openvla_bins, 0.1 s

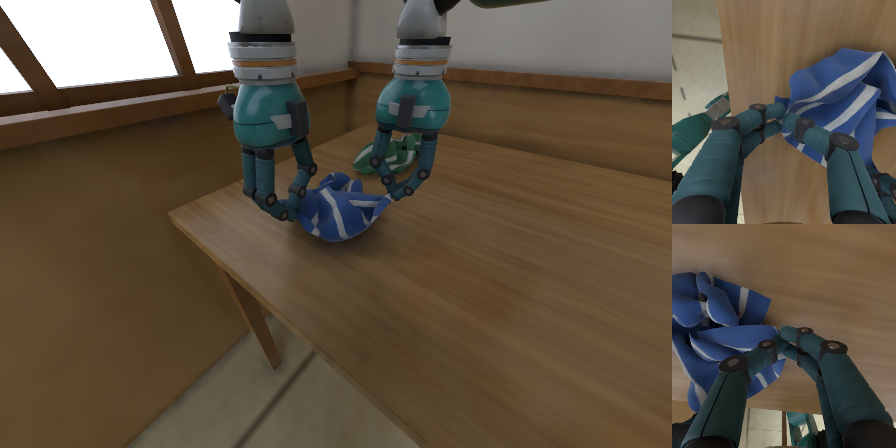R 97 -60 359, 0 77 63, 91 27 -33, 0, tips 0 -5 146, 12 4 147, -12 5 148. L -65 -26 312, 1 78 63, 58 -52 63, 0, tips 0 7 142, 12 -7 144, -12 -10 145. Base. Head 0 40. Camera 1054, 0 -77 -64

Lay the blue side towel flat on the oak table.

128 128 128 128 128 128 0 128 128 128 128 128 128 128 128 128 128 128 128 128 128 128 0 128 128 128 128 128 128 128 128 128 128 128 128 128 128
